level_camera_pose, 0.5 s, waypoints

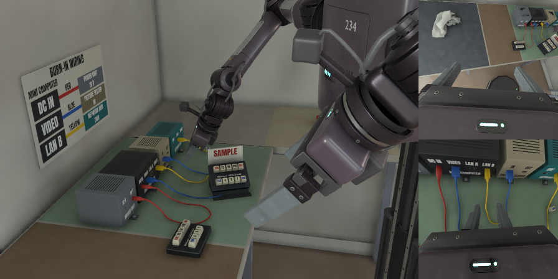R -82 572 1211, -47 84 27, 18 -20 96, 32. L 71 237 421, -53 73 43, 49 -16 86, 110. Base. Camera 687, -1 40 92, 100 3 0
R480643553453584527518480596032 L518559355447573543549484586110 B500500500

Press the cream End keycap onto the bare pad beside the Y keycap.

R483645582467586538568494573032
